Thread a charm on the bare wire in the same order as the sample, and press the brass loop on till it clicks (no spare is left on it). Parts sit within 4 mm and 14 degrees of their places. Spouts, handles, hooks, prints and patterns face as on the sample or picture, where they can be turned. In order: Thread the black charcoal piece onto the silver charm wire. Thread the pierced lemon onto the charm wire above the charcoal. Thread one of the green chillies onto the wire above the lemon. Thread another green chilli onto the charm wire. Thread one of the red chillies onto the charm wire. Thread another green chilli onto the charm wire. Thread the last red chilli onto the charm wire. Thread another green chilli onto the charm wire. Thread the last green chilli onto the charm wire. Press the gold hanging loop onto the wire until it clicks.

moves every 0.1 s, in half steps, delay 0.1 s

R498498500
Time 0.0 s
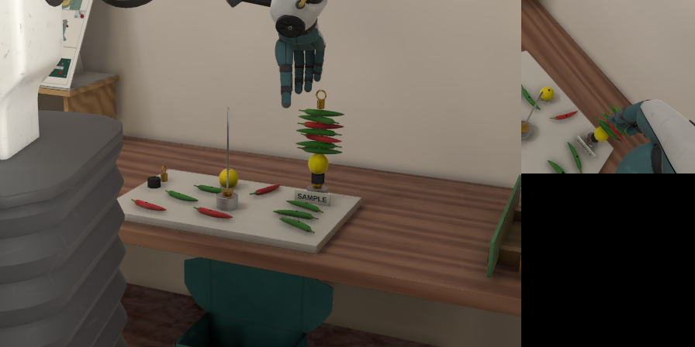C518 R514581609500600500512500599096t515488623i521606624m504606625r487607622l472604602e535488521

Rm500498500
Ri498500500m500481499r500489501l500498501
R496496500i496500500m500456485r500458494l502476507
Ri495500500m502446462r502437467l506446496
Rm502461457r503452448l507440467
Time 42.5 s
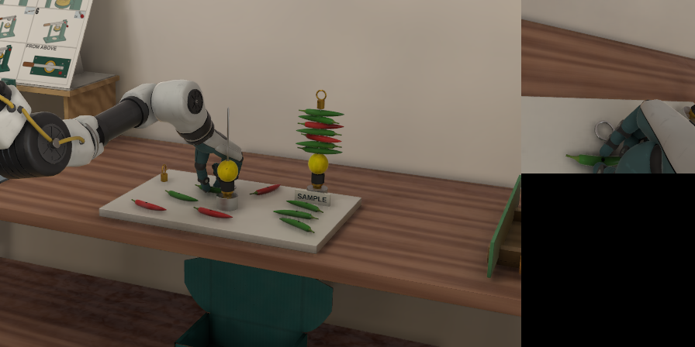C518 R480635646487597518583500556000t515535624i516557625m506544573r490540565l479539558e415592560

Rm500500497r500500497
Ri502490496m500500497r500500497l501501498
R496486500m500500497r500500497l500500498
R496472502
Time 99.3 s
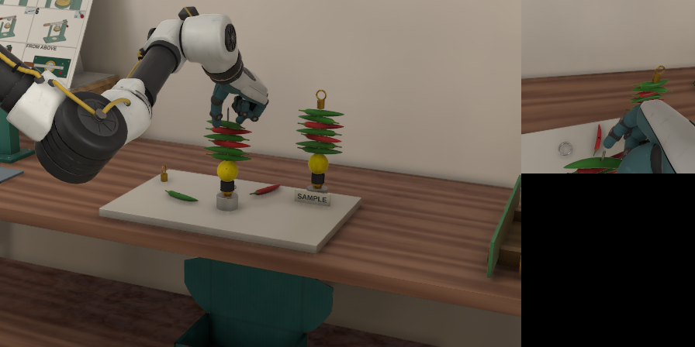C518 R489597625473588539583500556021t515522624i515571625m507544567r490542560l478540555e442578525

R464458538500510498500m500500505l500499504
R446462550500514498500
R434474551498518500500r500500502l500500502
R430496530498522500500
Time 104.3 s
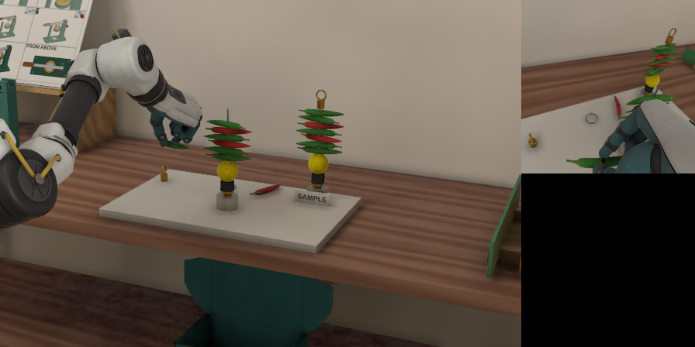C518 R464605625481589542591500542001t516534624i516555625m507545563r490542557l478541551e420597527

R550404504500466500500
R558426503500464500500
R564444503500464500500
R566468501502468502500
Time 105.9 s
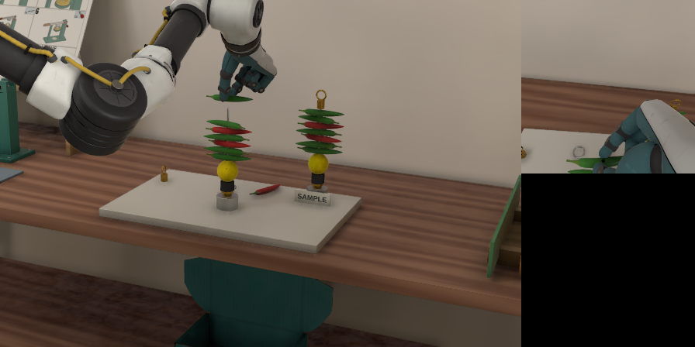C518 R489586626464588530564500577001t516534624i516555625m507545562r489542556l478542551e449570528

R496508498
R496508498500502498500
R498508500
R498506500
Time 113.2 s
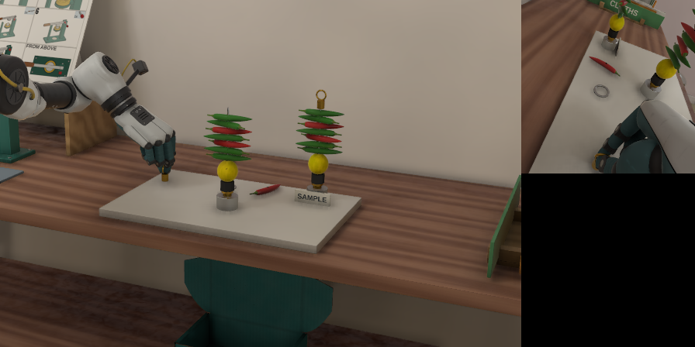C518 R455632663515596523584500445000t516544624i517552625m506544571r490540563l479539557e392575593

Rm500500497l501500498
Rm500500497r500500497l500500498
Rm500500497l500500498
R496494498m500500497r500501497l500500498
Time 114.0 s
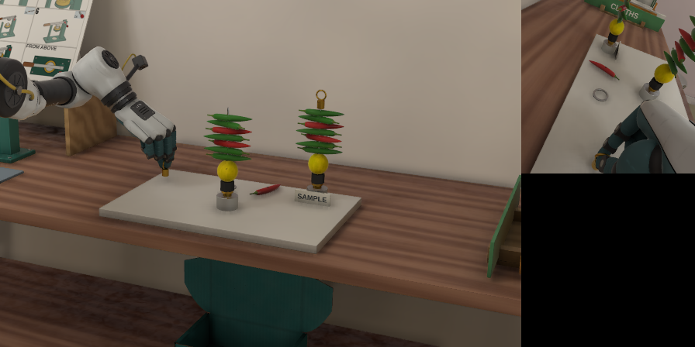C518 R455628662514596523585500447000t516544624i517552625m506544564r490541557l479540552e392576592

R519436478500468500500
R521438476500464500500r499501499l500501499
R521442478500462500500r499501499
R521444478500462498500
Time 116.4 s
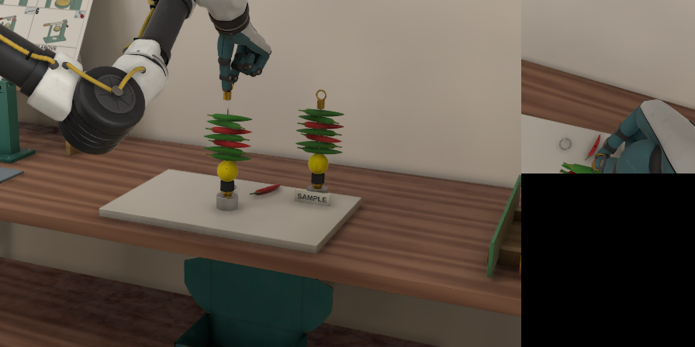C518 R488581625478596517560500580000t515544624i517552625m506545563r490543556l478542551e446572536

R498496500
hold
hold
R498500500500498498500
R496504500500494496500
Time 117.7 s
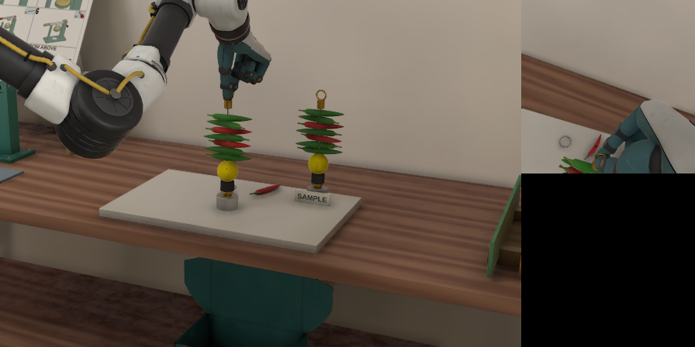C518 R488585625481597516556497583000t515544624i517552625m506545563r490543556l478542551e446573534

R498506500
R498506500
R496506500
R496506498
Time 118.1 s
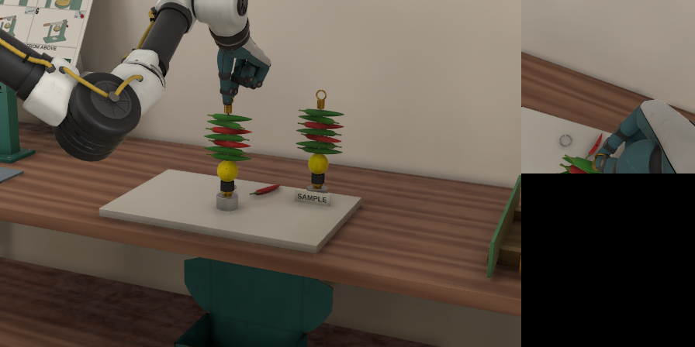C518 R488587625481597516556497583000t515544624i517552625m506545563r490543556l478542551e445574534

R498496500
R498496500
hold
hold
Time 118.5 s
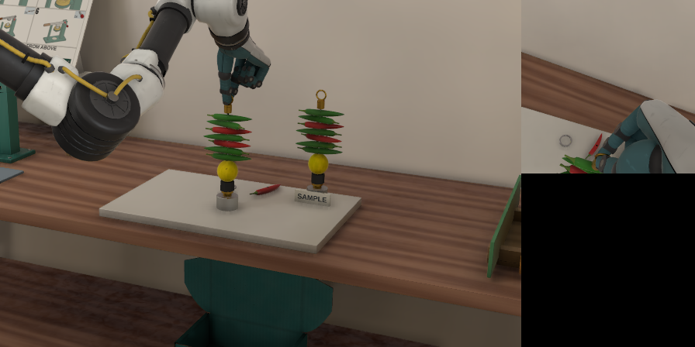C518 R488587625481597516556497583000t515544624i518552625m506545563r490543556l478542551e445574534

hold
hold
R496500498
R498504498
R498508498500498500500
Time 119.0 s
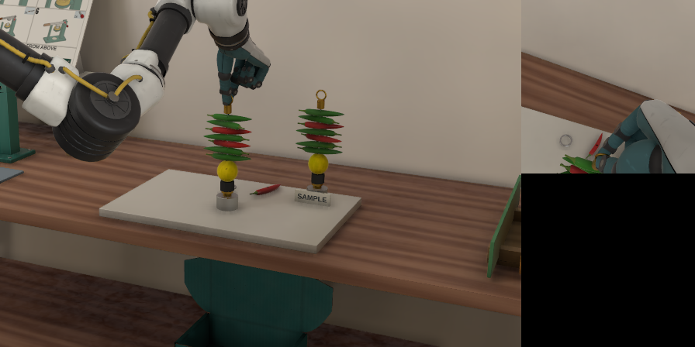C518 R488587625481597516556497583000t515544624i518552625m506545563r490543556l478542551e445574534

R498512500
R498516500
R498520500t500506498i500494498m500500501r500500501l500500501
R498522500r500499502
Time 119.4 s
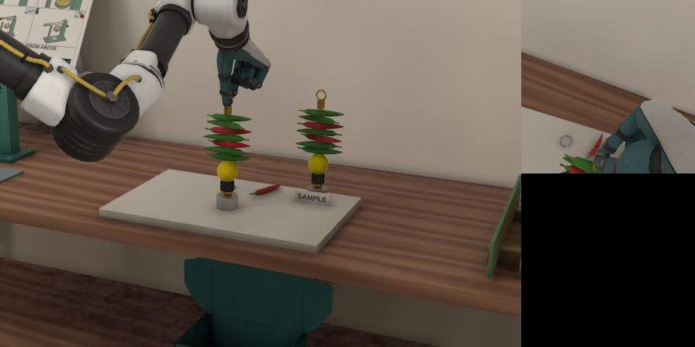C518 R488587625481597517555496583000t516544624i518552625m506545563r490543556l478542551e445574533

R498524498m500499502l501499502
R498524500
hold
Rm500500501
hold
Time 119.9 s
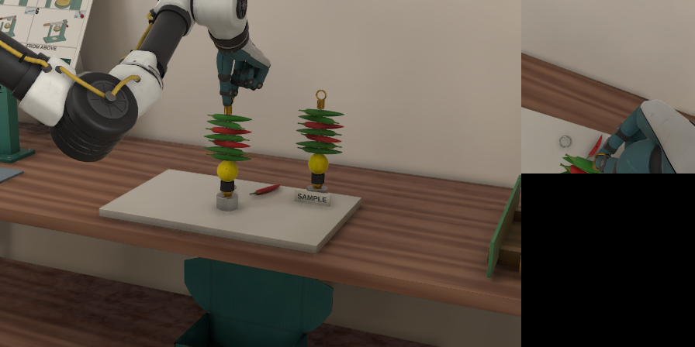C518 R488587625482597518555495584000t515544624i517553625m506544565r490542558l479541553e445574533

Rr500500501
hold
R498522500
R498516500
R498510500
R498504500
R496498500i501494498
R496498502t500498499i500501499m500500502r500499502l500500502
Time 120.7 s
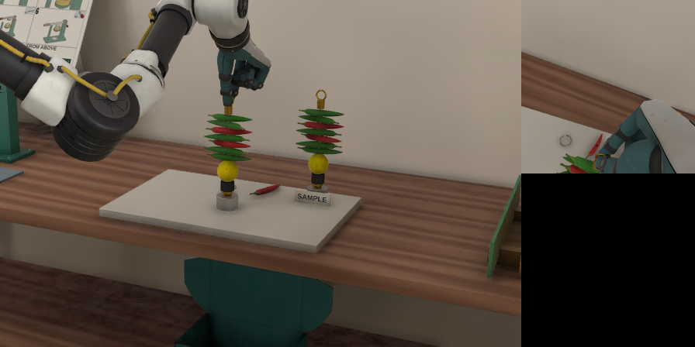C518 R488587624481597517555497583000t515544624i517552625m506544566r490542559l479541553e446574533

R496498502t500487500i499511500m500498504r500499504
Rt500483501i498516501m500498505r500500504l500499505
Rt500483501i499515501m500499504r500501503
Rt500491500i499507500r500500502l501499503
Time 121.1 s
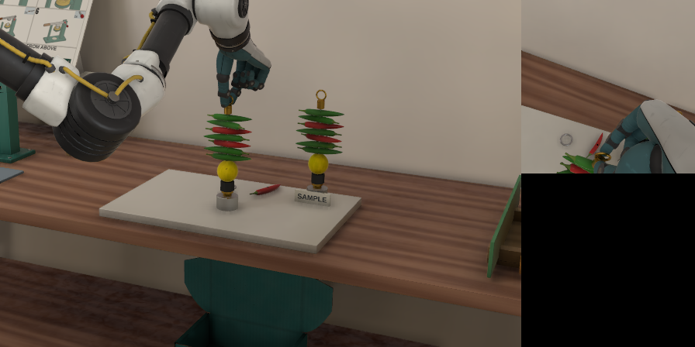C518 R488588625480597516555497583004t515533624i516562625m507542570r490541562l478540556e445574533

Rm500500502
Rm500501502r500499501l500500501
Rr500499501l500500501
hold
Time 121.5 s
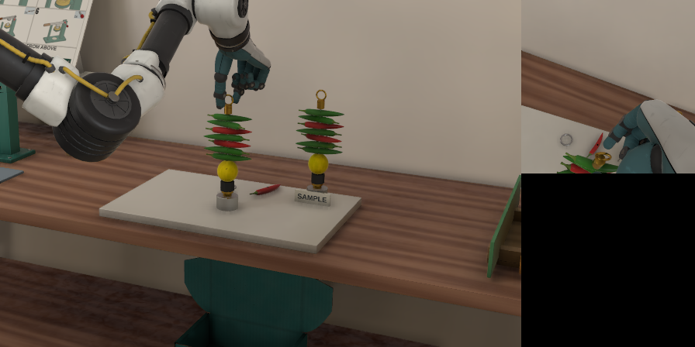C518 R488588625481597516555497583017t515525624i515569625m507543573r490541565l479539559e445574533

R498492500r500499501
R498482500
R498472498
R504466498
R520464500
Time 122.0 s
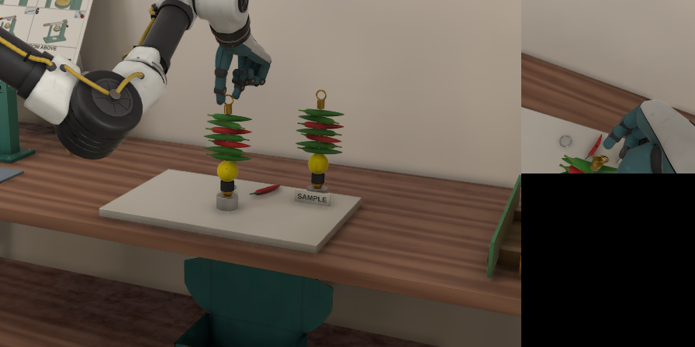C518 R488585625481597516555497583017t515524624i515569625m507543574r490540566l479539560e446573534

R544474503
R566486503
R574494504
R570496504500500498500
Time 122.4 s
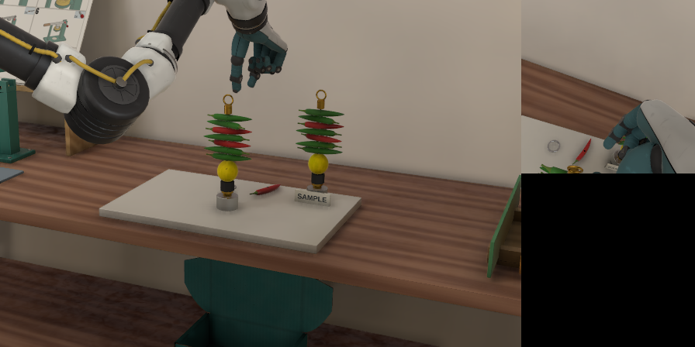C518 R497580625480597516555497583017t515524624i515569625m507543574r490540566l479539560e448569540

R550496502
R528496499
R510494497
hold
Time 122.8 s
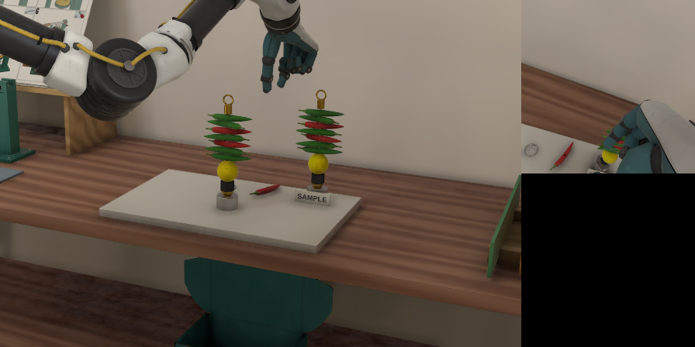C518 R509580626480597516555497584017t515524624i515569625m507543574r490540566l479539560e449564548

hold
hold
hold
hold
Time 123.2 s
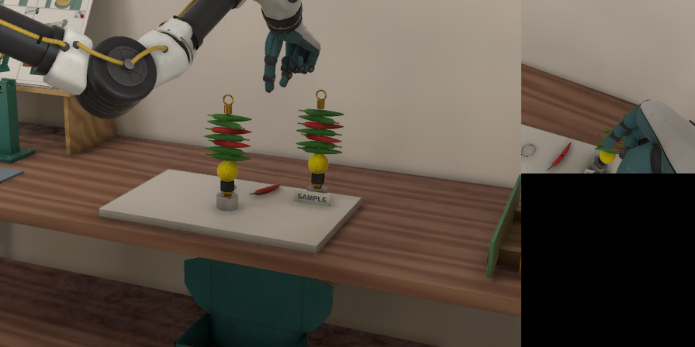C518 R509580626481597516555497584017t515524624i515569625m507543574r490540566l479539560e449563548

hold
hold
hold
hold
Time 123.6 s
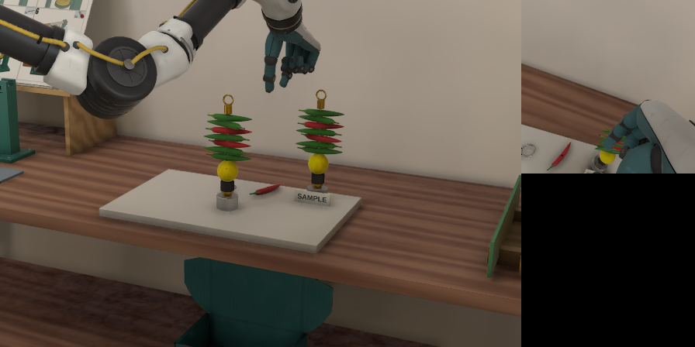C518 R509580626481597516555497583017t515524624i515569625m507543574r490540566l479539560e449563548

hold
hold
hold
hold
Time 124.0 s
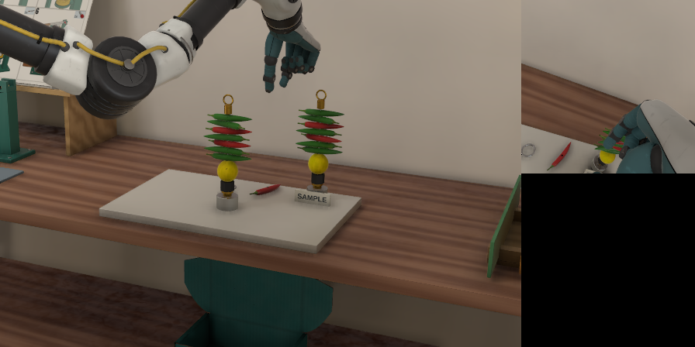C518 R509580626481597516555497583017t515524624i515569625m507543574r490540566l479539560e449563548

done
